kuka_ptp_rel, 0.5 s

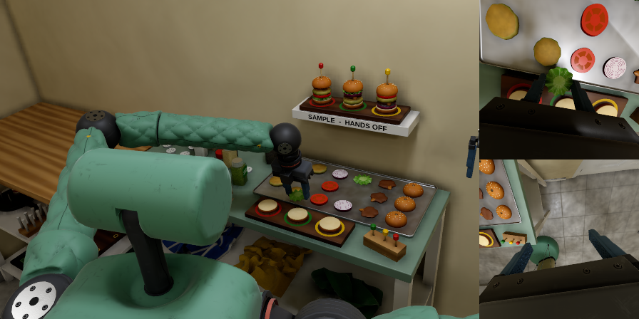R joints 144 88 -118 115 -77 112 -136, 547 -595 237, 0 0 -100, -26 -97 0, 110. L joints 104 19 -102 104 -90 74 -118, 731 -122 53, 19 -9 -98, -39 -92 0, 50. Torso joints 533. Camera -365 -278 817, 83 24 -49, 21 -97 -12

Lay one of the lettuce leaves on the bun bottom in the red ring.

R: PTP_REL {A1 -0.04, A2 0.03, A3 -0.04, A4 -0.16, A5 -0.04, A6 -0.03, A7 -0.17}
L: PTP_REL {A1 1.40, A2 8.11, A3 -0.61, A4 8.43, A5 -0.46, A6 0.16, A7 0.22}
L: GRIP(46.4)
